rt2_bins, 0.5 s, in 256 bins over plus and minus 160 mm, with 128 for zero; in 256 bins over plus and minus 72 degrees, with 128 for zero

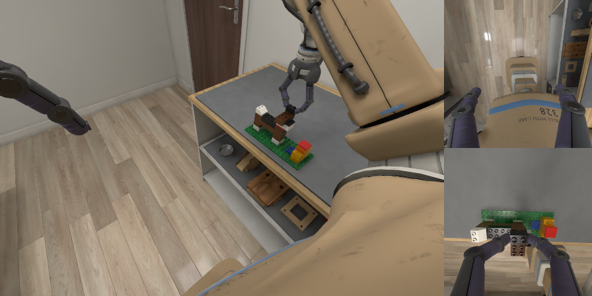R 339 -533 162, -2 2 -100, -100 -1 2, 24, tips 0 -19 145, 0 22 146. L 278 51 399, 0 0 -100, 0 -100 0, 126, tips 0 75 146, 0 -74 147. Base. Head -38 48. Camera 88 -51 511, 53 -41 -74, -62 -79 0

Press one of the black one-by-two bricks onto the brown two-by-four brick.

0 127 128 122 128 128 128 236 128 128 128 128 128 128 128 128 128 128 128 128 0 128 128 128 128 128 128 128 128 128 128 128
